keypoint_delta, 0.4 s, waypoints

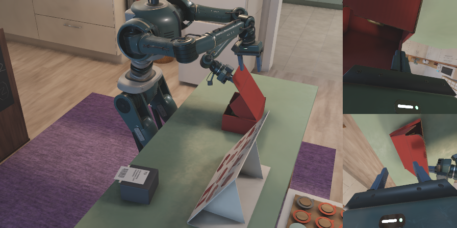R 345 726 1532, 22 98 3, -84 17 51, 68. L 350 898 1702, 82 47 -33, 36 3 93, 2. Base. Camera 1812, 0 53 85, 100 0 0

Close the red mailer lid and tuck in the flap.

R525503522506497519498498505 L501500501496502495500502503 B500500499
